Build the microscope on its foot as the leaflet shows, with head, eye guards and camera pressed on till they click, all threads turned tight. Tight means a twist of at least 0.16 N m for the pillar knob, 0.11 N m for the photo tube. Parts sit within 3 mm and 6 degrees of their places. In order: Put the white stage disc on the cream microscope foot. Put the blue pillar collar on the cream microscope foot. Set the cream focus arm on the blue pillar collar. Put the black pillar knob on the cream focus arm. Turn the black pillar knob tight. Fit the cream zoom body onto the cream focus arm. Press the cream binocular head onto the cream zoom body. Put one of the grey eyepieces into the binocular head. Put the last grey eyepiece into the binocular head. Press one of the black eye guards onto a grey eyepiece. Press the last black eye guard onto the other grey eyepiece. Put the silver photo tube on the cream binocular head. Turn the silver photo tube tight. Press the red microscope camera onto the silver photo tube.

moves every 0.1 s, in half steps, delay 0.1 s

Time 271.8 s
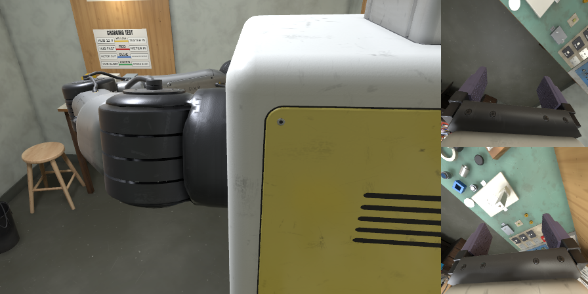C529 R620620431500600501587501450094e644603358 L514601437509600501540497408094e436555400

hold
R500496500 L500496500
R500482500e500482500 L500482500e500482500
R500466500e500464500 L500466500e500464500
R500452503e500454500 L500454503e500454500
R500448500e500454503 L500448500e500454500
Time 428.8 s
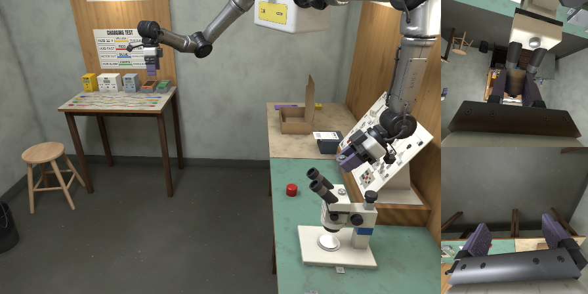C529 R423598607499600499498501600094e474580665 L586624445429570497502498400030e618510458

L499514469496446525500
L501526473494454521500
L502532481494466513500
L502532491498484506500
L500524497
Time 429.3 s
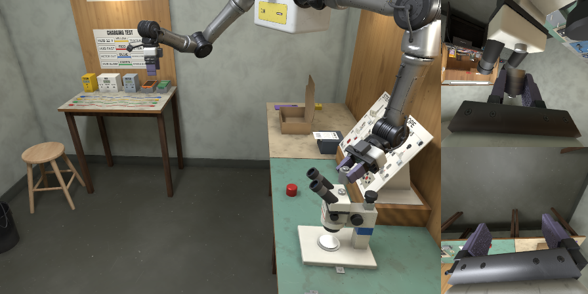C529 R423598607499600499498501600094e474580665 L586630438425556464543499410030e625522461

L500510500500500500500
L500502500
hold
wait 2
L498504499
L498508496500500503500
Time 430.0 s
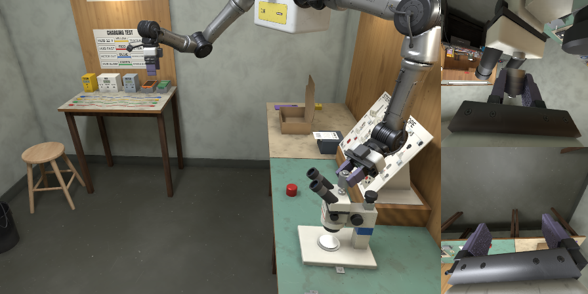C529 R423598607499600499498501600094e474580665 L586633438425556464543499410030e626526462

L498514496
L500518500
L502516501
L500514500
L500514500
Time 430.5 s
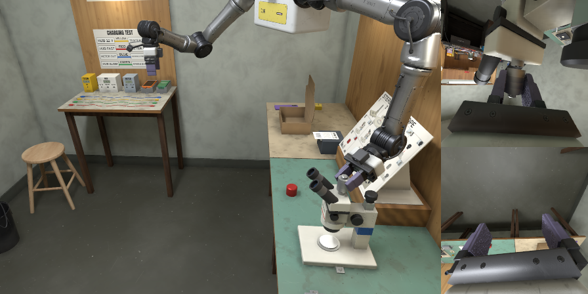C529 R423598607499600499498501600094e474580665 L586636437424555464543500410030e628530463

L500514500
L500514500
hold
hold
hold
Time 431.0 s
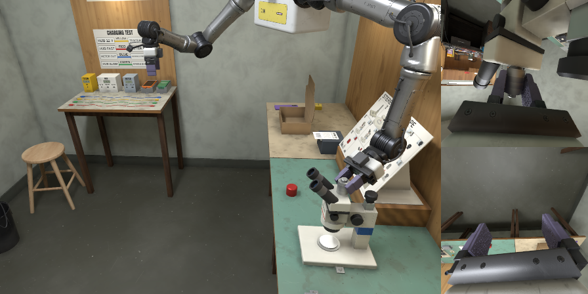C529 R423598607499600499498501600094e474580665 L586639437424555464543499410030e629533464

L500502500500500500513
hold
hold
hold
hold
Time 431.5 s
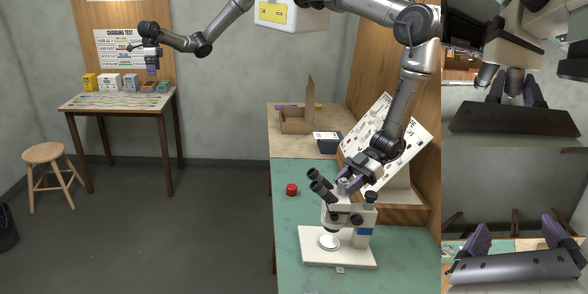C529 R423598607499600499498501600094e474580665 L586639437425555464543499410039e629533464

hold
hold
L500500500
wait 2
L520484511
L541464519501498498500
L546432519502496497500
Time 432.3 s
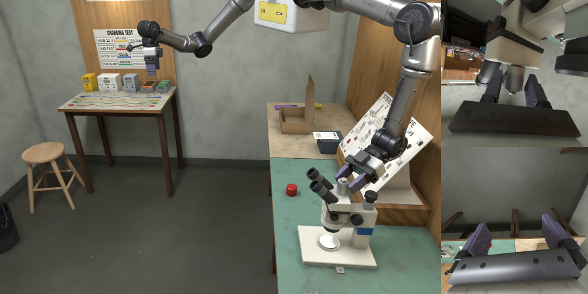C529 R423597607499600499498501600094e474580665 L589637439425555464543499410043e629532464

L537404514503492492500
L533402510509480482500
L534416509518466471500
L533440510525458466500e420400488
L531460509529456467500e427420496
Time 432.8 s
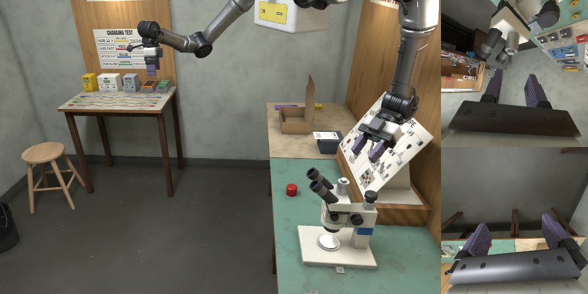C529 R423598607499600499498501600094e474580665 L599614442443570457560499420043e614504457

L530476511532456469500e436436500
L528482510534456470500
L525486510537456473500
L524486511540456475500
L524486514540456478500
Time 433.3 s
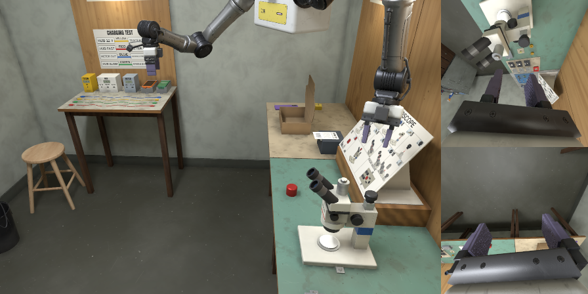C529 R423598607499600499498501600094e474580665 L607608445482593468587500451043e598487457

L523486513539458483500
L517490511533466488500
L512492507523474493500
L508494506521478496500
L506494505521480496500e575502521
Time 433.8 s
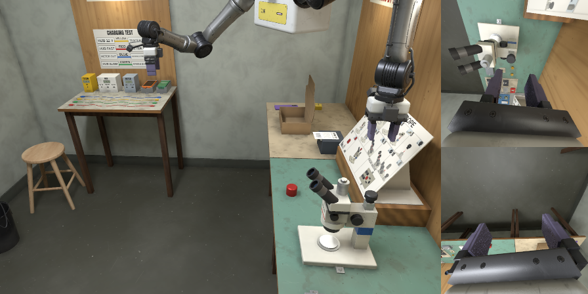C529 R423598607499600499498501600094e474580665 L611605448500600495598499481043e607478462

L501498506524474499500
L490500503531462499500
L465514493526460500500
L431534474507470501500
L415552463491482498500e465556467
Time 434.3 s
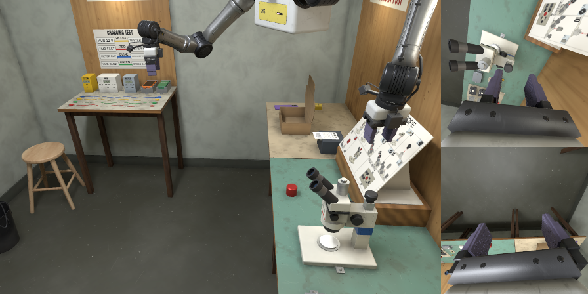C529 R424598607499600499498501600094e474580665 L607606447499599517599499511043e622483465

L414560457480494497500e459560468
L425562463475500496500e461564472
L444560474481500498500
L467554484488500498500
L488540493
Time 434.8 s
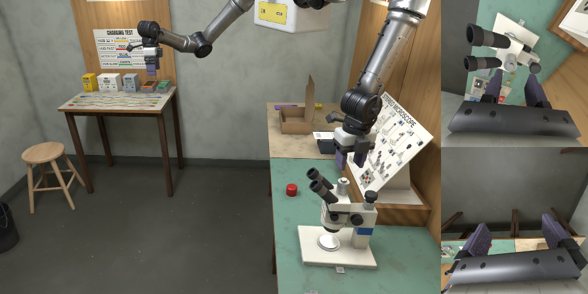C529 R423597607499600499498501600094e474580665 L588622438502600502599498516043e614500457

L497532498
L501532498
L500534500
L500534500
L498534499
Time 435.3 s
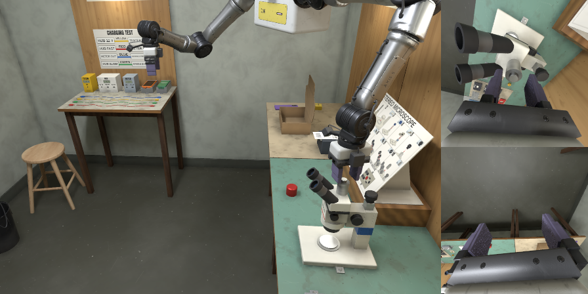C529 R423598607499600499498501600094e474580665 L587632438502600500599498516043e618513458

L500534500
L500528500499500502500
L500514500
hold
hold
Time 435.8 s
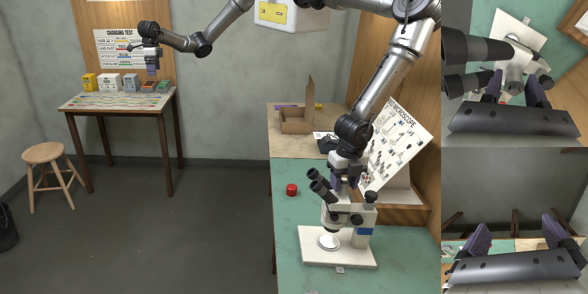C529 R423598607499600499498501600094e474580665 L587639438501600500599499516043e622523460

hold
hold
L499500502500494500497
L499500502500456500500
L500500500500416500500
L500500500498400499500
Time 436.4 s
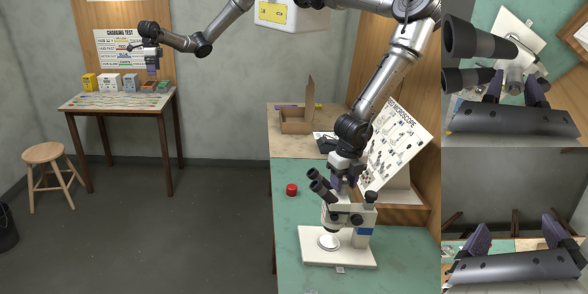C529 R423598607499600499498501600094e474580665 L586639438501600500593499538040e622522460

L500500500497404500488
L500500500499438502500
L500500500
L500500500500496500495
L500500500500508500500
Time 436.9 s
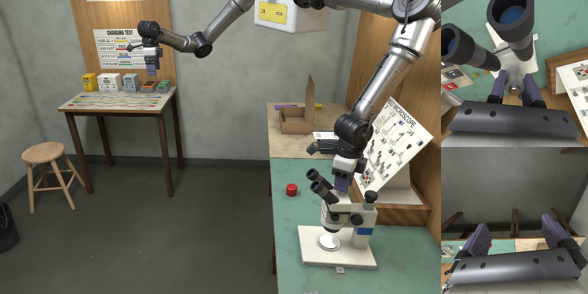C529 R423598607499600499498501600094e474580665 L586639438501600500558499581031e622522460

L500500500500550500500
L500500500501594498500
L500500500501614498500
L500500500503618500500
L500500500503618500500
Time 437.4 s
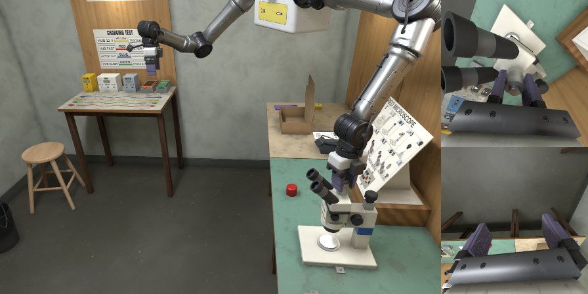C529 R423598607499600499498501600094e474580665 L586639438501600500597499526031e622523460

L500500500500618500500
L500500500500618500500
L500500500503618500500
L500500500503618500500
L500500500503620500500
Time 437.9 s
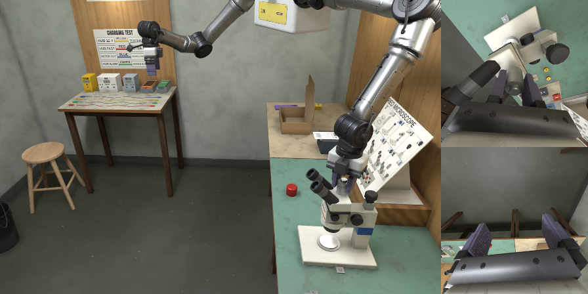C529 R423598607499600499498501600094e474580665 L587639438501600500566499425031e622523460

L500500500503618500500
L500500500502618501500
L500500500503618500500
L500500500501618498500
L500500500502620501500
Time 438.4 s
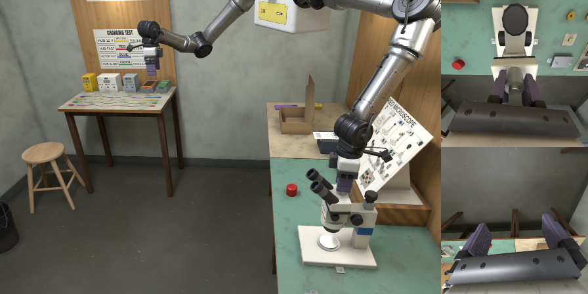C529 R423598607499600499498501600094e474580665 L587639438501600500462501408031e622523460

L500500500503620500500
L500500500501618498500
L500500500500618500500
L500500500503618500500
L500500500503620500500
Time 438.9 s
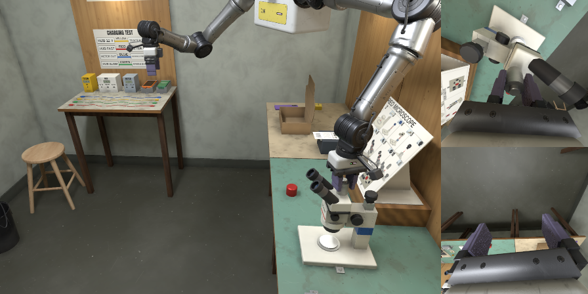C529 R423598607499600499498501600094e474580665 L586639438501600500400501493031e622523460

L500500500500618500500
L500500500500610500500
L500500500500570500500
hold
L500500500500504500500
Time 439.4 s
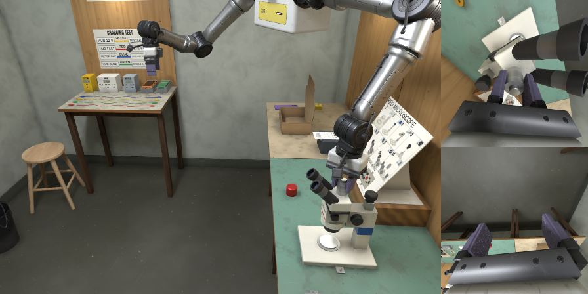C529 R423598607499600499498501600094e474580665 L586639438502600500430501572031e622523460

hold
hold
L500500500500500500510
hold
hold
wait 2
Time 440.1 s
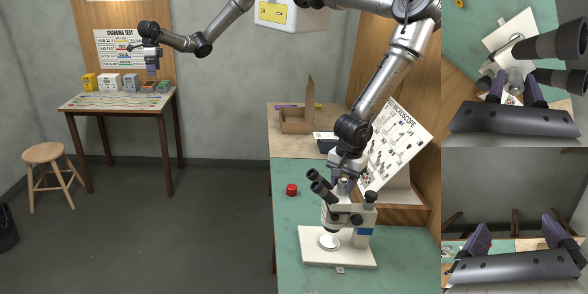C529 R423598607499600499498501600094e474580665 L586639438502600500430501572040e622523460

hold
L500500500500492500500
L500500500500450500500
L500500500498406499500
L500500500497386500500
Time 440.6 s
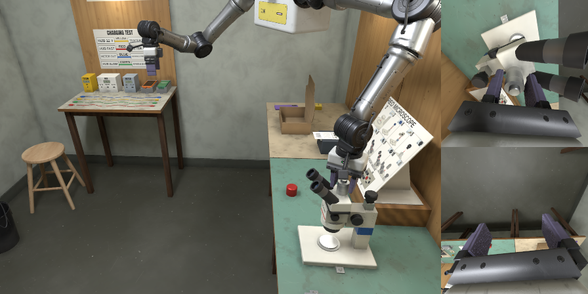C529 R423598607499600499498501600094e474580665 L586639438502600500414501552041e622523460

L500500500497382500500
L500500500499382502500
L500500500499382502500
L500500500498382499500
L500500500498382499500
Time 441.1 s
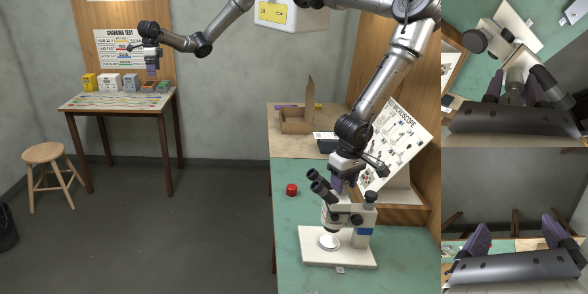C529 R423598607499600499498501600094e474580665 L587639438501600500415501447041e622523460

L500500500497382500500
L500500500497382500500
L500500500500380500500
L500500500499380502500
L500500500497382500500
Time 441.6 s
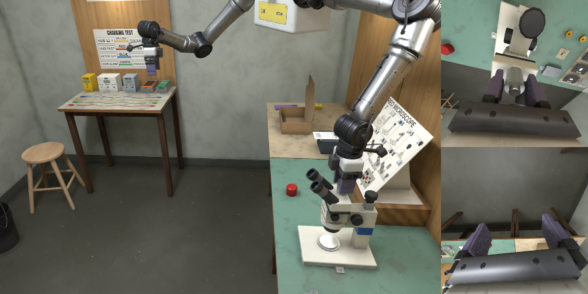C529 R423598607499600499498501600094e474580665 L587639438501600500510500401041e622523460

L500500500498382499500
L500500500500382500500
L500500500499382502500
L500500500497382500500
L500500500497382500500
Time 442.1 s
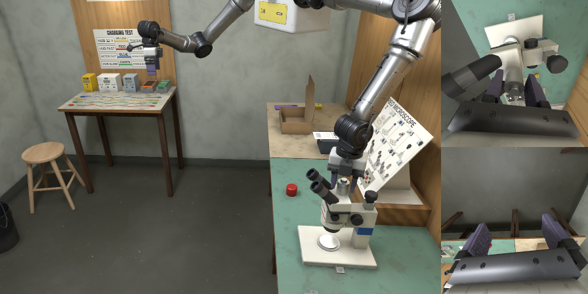C529 R423598607499600499498501600094e474580665 L587639438501600500594499465041e622523460

L500500500497382500500
L500500500500382500500
L500500500500382500500
L500500500497390500487
L500500500497430500500
